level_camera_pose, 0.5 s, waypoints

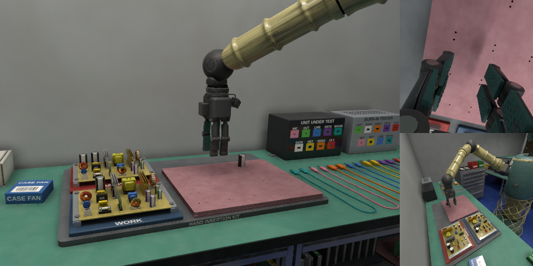R 50 255 905, 0 100 0, 35 0 -94, 44. Camera 359, 1 23 97, 100 -3 0
R513564476500600500535500406044

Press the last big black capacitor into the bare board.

R531566491500600500535500406044
